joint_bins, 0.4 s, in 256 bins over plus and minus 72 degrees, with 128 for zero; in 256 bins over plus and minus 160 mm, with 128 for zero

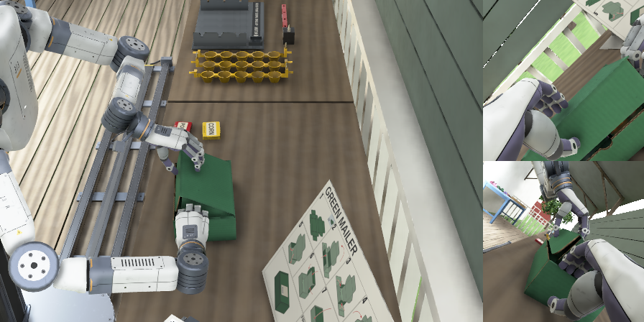R joints 23 43 -29 70 131 -80 -101, 488 -216 64, 3 69 -72, 2 72 69, 46, tips 15 16 124, 21 77 125, 4 78 125, -13 78 121, -28 80 109. L joints 61 19 -91 115 3 -86 80, 498 -50 131, 35 -2 -94, -90 26 -35, 49, tips 15 -13 124, 21 -77 125, 4 -77 125, -13 -78 121, -28 -80 109. Torso joints 688. Base. Camera 513 -1394 1135, 8 80 -59, 99 -11 -1

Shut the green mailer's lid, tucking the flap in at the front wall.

128 128 128 128 128 128 128 84 128 128 128 128 128 128 128 128 128 128 128 128 128 128 128 125 128 120 128 112 127 135 83 128 126 128 128 128 128 128 128 128 128 128 128 128 128 128 128 128 128 128
